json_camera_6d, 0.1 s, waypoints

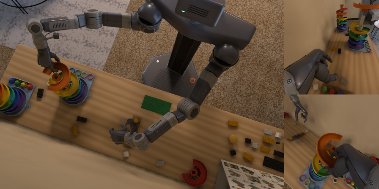R -457 -154 1231, 24 27 93, -13 96 -24, 20, tips 15 23 124, 15 70 125, 7 45 62, -11 43 56, -22 42 51. L -134 186 1263, -8 -25 96, 97 -24 2, 27, tips 15 -17 125, 15 -76 126, 6 -43 74, -10 -40 66, -22 -39 60. Base. Camera 2250, 0 -21 -98
{"right": {"position": [-0.457, -0.154, 1.231], "rotation": [0.963, 0.062, -0.262, -0.128, 0.962, -0.243], "gripper": 0.020, "thumb": [0.015, 0.023, 0.124], "index": [0.015, 0.070, 0.125], "middle": [0.007, 0.045, 0.062], "ring": [-0.011, 0.043, 0.056], "little": [-0.022, 0.042, 0.051]}, "left": {"position": [-0.134, 0.186, 1.263], "rotation": [-0.226, -0.937, -0.265, 0.971, -0.240, 0.020], "gripper": 0.027, "thumb": [0.015, -0.017, 0.125], "index": [0.015, -0.076, 0.126], "middle": [0.006, -0.043, 0.074], "ring": [-0.010, -0.040, 0.066], "little": [-0.022, -0.039, 0.060]}, "base": [0.000, 0.000, 0.000]}

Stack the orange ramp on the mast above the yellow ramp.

{"right": {"position": [-0.457, -0.153, 1.253], "rotation": [0.963, 0.062, -0.263, -0.128, 0.961, -0.243], "gripper": 0.004, "thumb": [0.017, 0.042, 0.119], "index": [0.018, 0.052, 0.120], "middle": [0.007, 0.045, 0.062], "ring": [-0.011, 0.044, 0.055], "little": [-0.022, 0.042, 0.051]}, "left": {"position": [-0.134, 0.186, 1.262], "rotation": [-0.222, -0.935, -0.278, 0.971, -0.237, 0.019], "gripper": 0.027, "thumb": [0.015, -0.016, 0.125], "index": [0.015, -0.075, 0.126], "middle": [0.006, -0.043, 0.074], "ring": [-0.010, -0.041, 0.066], "little": [-0.021, -0.039, 0.060]}, "base": [0.000, -0.001, 0.000]}
